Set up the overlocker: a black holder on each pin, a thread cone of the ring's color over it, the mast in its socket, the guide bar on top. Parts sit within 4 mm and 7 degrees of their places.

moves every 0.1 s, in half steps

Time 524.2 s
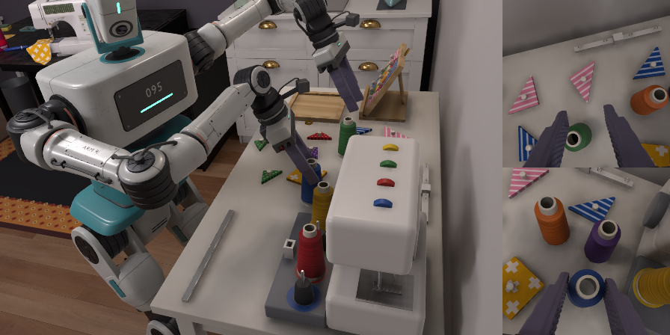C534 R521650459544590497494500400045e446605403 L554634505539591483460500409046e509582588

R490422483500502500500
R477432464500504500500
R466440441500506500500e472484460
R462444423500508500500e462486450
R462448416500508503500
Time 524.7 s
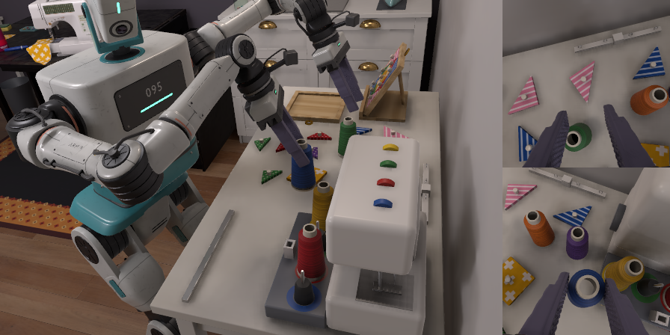C534 R514631447544590496490500401045e440597395 L554634505539591483460500409046e509582588

R464450413499508502500
R470454409499508502500
R475458405500508500500
R483464401500508500500
R487468399500510500500
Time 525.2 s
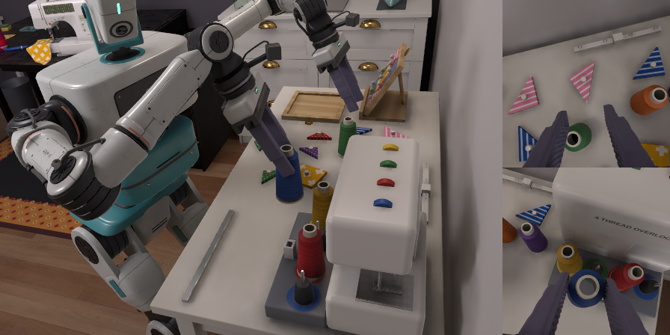C534 R506619421543590493483500401045e426593383 L554634505539591483460500409046e509582588

R492474398500510500500
R496482396499508502500
R502496395497510500500
R508512400498510499500
R514538416498510499500
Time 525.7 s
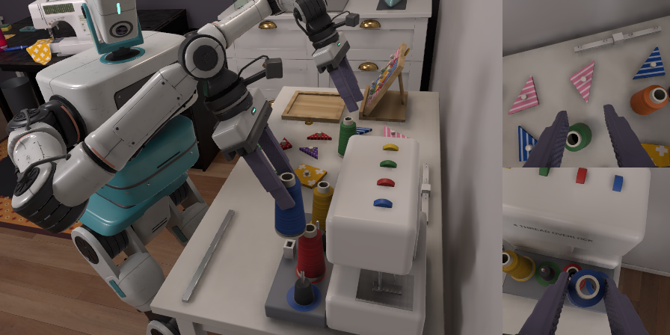C534 R506616392542590489474500403045e417593376 L554634505539591483460500409046e509582588

R517556438500510500500
R515552466
R508536486498504499500
R504516495
R502504501
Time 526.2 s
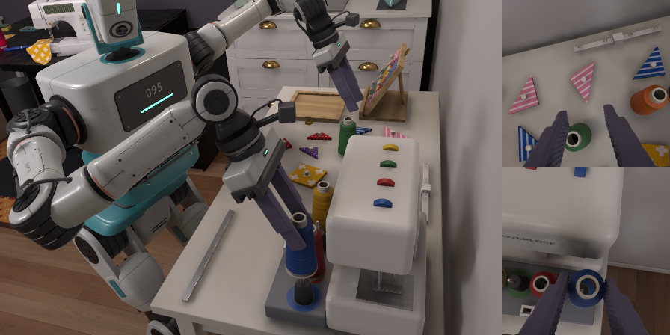C534 R509627383542590486469500405045e415599375 L554634505539591483460500409046e509582588

hold
hold
hold
R500500500
R500508500
R500524500
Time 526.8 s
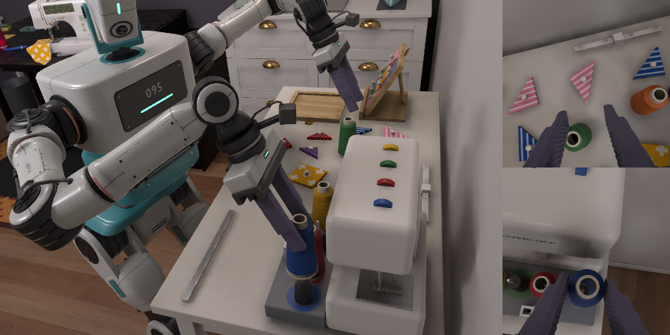C534 R509629383542590486469500405045e415599375 L554634505539591483460500409046e509582588

R498540499
R498550499
R500552500
R500552500
R499544502
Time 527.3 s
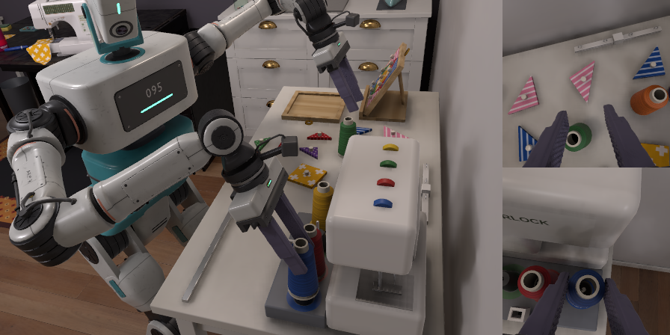C534 R509643383542590486469500405045e412606374 L554634505539591483460500409046e509582588

R499532502
R500524500
R500518500
R500512500500500500510
R500506500500500500508
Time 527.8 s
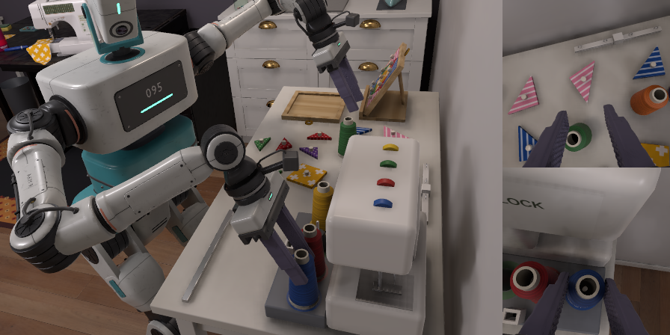C534 R509648383542590486469500405045e411609373 L554634505539591483460500409046e509582588

hold
hold
hold
hold
hold
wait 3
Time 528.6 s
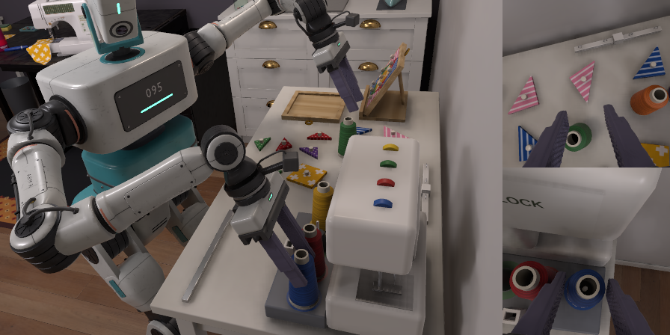C534 R509648383542590486469500405053e411609373 L554634505539591483460500409046e509582588

R493484503 L497510510500500500516
R485468504 L493522520500502500500
R476452505 L491534530499504502500
R464444506 L489540536500504503500
R442456498502498501500 L491532530
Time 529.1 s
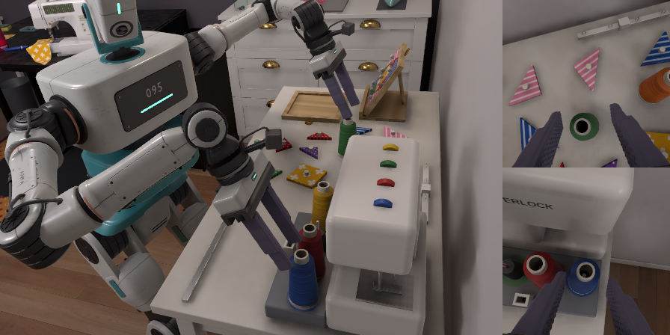C534 R502637384542590486469500405053e409605372 L552641512537591482457500409062e506590594

R421476487 L493520520500502500500
R409488479500496503500 L496510509
R406494479
R405498478500496503500
R405498478502496501500
